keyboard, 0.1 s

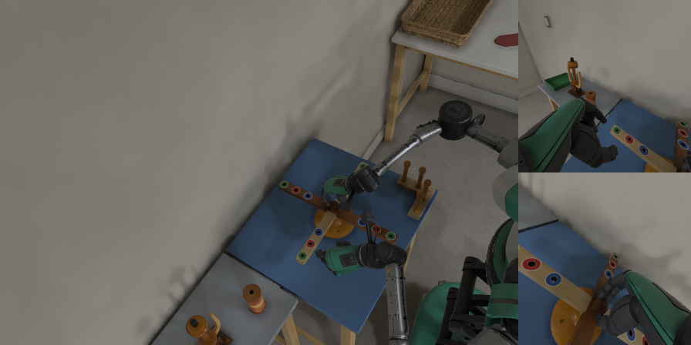R 67 1284 792, 0 100 -1, -83 1 56, 21, tips 13 27 124, 24 64 125, 6 62 124, -9 41 57, -21 41 52. L 32 1168 572, -21 77 61, 94 0 33, 28, tips 16 -17 125, 16 -77 126, 7 -43 74, -10 -40 66, -21 -39 59. Base. Camera 1401, -12 80 59, 99 15 0

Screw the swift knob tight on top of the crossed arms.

R> e12 x15
